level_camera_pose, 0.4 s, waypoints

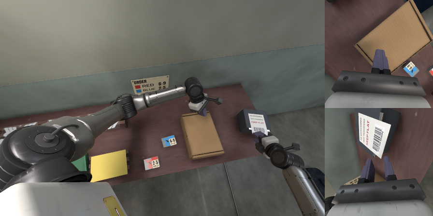R 484 665 198, 5 67 74, 30 70 -65, 26. L 211 631 315, 42 85 -33, -63 1 -78, 0. Base. Camera 778, 0 88 48, 100 0 0
R621666300505567574530570435026 L553658329542585467437501422000 B500500500

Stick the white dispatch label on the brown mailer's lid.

R630671299509564576492577436026 L553658329542585467437500422000
